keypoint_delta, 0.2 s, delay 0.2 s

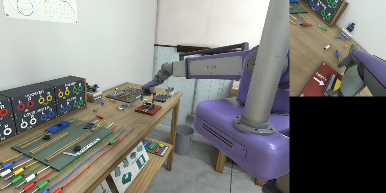R 33 389 1090, -1 100 -2, -90 0 44, 38, tips 15 8 122, 15 86 123, 7 36 86, -8 31 78, -18 32 70. Base. Camera 466, 2 32 95, 100 -5 0

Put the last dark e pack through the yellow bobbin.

R432483438486500493510499513t500501500i500499500m500500501r499500500l500500501 B500500500
